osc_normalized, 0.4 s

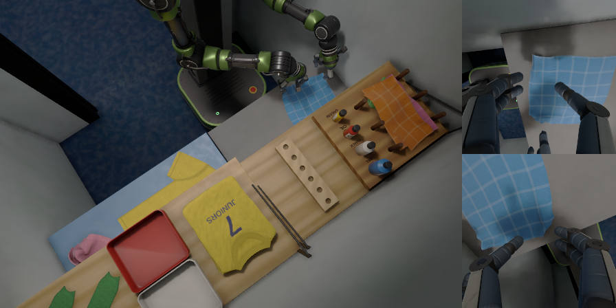R 396 127 82, 9 2 -100, -37 -93 -5, 50, tips 0 -34 146, 12 33 147, -12 33 146. L 413 282 83, 2 6 -100, 98 -20 1, 50, tips 0 34 145, 12 -33 147, -12 -33 147. Base. Camera 700 -405 1376, -16 10 -98, 57 82 0

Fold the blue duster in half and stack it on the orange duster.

[0.044, -0.020, -0.015, -0.010, -0.084, 0.369, 0.21, 0.000, 0.000, 0.000, 0.000, 0.000, 0.000, 0.000, 0.000, 0.000, 0.054, -0.011, -0.019, 0.000, 0.000, 0.000, 0.20, 0.000, 0.000, 0.000, 0.000, 0.000, 0.000, 0.000, 0.000, 0.000, 0.000, 0.000, 0.000]
